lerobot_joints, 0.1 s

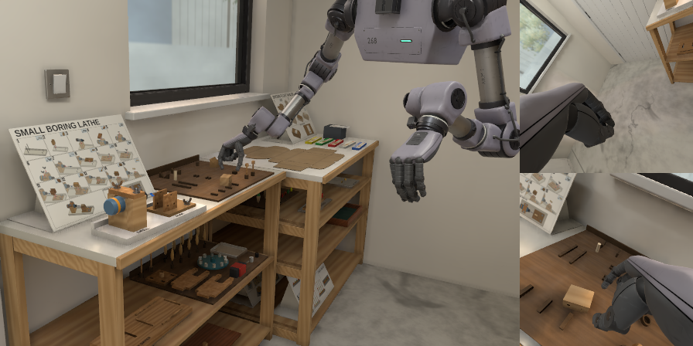R joints -46 48 91 -13 -24 111, 250 -566 64, 19 17 -97, 60 -80 -2, 28, tips 15 16 124, 23 76 126, 5 43 74, -11 40 66, -27 38 59. L joints -20 10 135 0 -80 0, 345 322 213, -3 16 -99, -100 5 4, 0, tips 14 -41 123, 21 -51 125, 5 -50 125, -11 -51 122, -29 -52 109. Torso joints 787. Base. Camera 1154 927 493, -56 -79 -25, -83 56 4
{"right_j1.pos": -45.6, "right_j2.pos": 47.5, "right_j3.pos": 91.2, "right_j4.pos": -13.5, "right_j5.pos": -24.3, "right_j6.pos": 111.2, "right_grip.pos": 29, "right_thumb_x.pos": 14.6, "right_thumb_y.pos": 16.4, "right_thumb_z.pos": 124.3, "right_index_x.pos": 23.1, "right_index_y.pos": 75.7, "right_index_z.pos": 125.6, "right_middle_x.pos": 5.0, "right_middle_y.pos": 43.4, "right_middle_z.pos": 74.4, "right_ring_x.pos": -11.3, "right_ring_y.pos": 39.9, "right_ring_z.pos": 66.3, "right_little_x.pos": -27.1, "right_little_y.pos": 37.7, "right_little_z.pos": 59.2, "left_j1.pos": -20.0, "left_j2.pos": 10.1, "left_j3.pos": 135.2, "left_j4.pos": 0.1, "left_j5.pos": -80.3, "left_j6.pos": 0.2, "left_grip.pos": 0, "left_thumb_x.pos": 14.3, "left_thumb_y.pos": -41.0, "left_thumb_z.pos": 123.4, "left_index_x.pos": 20.7, "left_index_y.pos": -51.0, "left_index_z.pos": 125.0, "left_middle_x.pos": 5.0, "left_middle_y.pos": -50.2, "left_middle_z.pos": 125.4, "left_ring_x.pos": -11.1, "left_ring_y.pos": -50.8, "left_ring_z.pos": 121.8, "left_little_x.pos": -29.1, "left_little_y.pos": -52.0, "left_little_z.pos": 109.4, "t1.pos": 786.8, "forward.pos": 0.0, "left.pos": 0.0, "turn_left.pos": 0.0}

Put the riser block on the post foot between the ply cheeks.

{"right_j1.pos": -42.8, "right_j2.pos": 44.8, "right_j3.pos": 90.7, "right_j4.pos": -11.2, "right_j5.pos": -25.3, "right_j6.pos": 105.7, "right_grip.pos": 30, "right_thumb_x.pos": 14.5, "right_thumb_y.pos": 16.3, "right_thumb_z.pos": 124.3, "right_index_x.pos": 23.2, "right_index_y.pos": 75.8, "right_index_z.pos": 125.6, "right_middle_x.pos": 5.0, "right_middle_y.pos": 44.1, "right_middle_z.pos": 74.5, "right_ring_x.pos": -11.3, "right_ring_y.pos": 40.2, "right_ring_z.pos": 66.8, "right_little_x.pos": -27.1, "right_little_y.pos": 37.0, "right_little_z.pos": 59.3, "left_j1.pos": -20.0, "left_j2.pos": 10.4, "left_j3.pos": 135.2, "left_j4.pos": 0.3, "left_j5.pos": -80.3, "left_j6.pos": 0.4, "left_grip.pos": 0, "left_thumb_x.pos": 15.1, "left_thumb_y.pos": -43.2, "left_thumb_z.pos": 122.8, "left_index_x.pos": 20.7, "left_index_y.pos": -48.4, "left_index_z.pos": 124.3, "left_middle_x.pos": 5.0, "left_middle_y.pos": -49.4, "left_middle_z.pos": 125.0, "left_ring_x.pos": -11.4, "left_ring_y.pos": -50.7, "left_ring_z.pos": 121.8, "left_little_x.pos": -29.1, "left_little_y.pos": -51.9, "left_little_z.pos": 109.4, "t1.pos": 786.7, "forward.pos": 0.3, "left.pos": -0.1, "turn_left.pos": 0.0}
